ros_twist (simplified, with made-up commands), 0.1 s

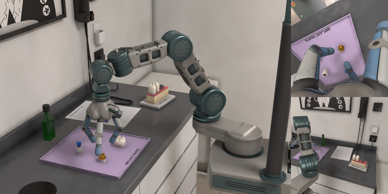R 547 215 97, 3 0 -100, 95 30 3, 47, tips 0 -33 157, 124 0 138, 0 32 157, -124 0 138. Camera -51 1443 837, 30 -87 -39, -95 -33 -1

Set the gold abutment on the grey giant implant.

twist: {linear: {x: 0.000, y: 0.015, z: -0.055}, angular: {x: -0.03, y: 0.09, z: 0.02}}
gripper: {position: 0.047}
thumb: {thumb_x: 0.000, thumb_y: 0.000, thumb_z: 0.000}
index: {index_x: 0.000, index_y: 0.000, index_z: 0.000}
middle: {middle_x: 0.000, middle_y: 0.000, middle_z: 0.000}
ring: {ring_x: 0.000, ring_y: 0.000, ring_z: 0.000}
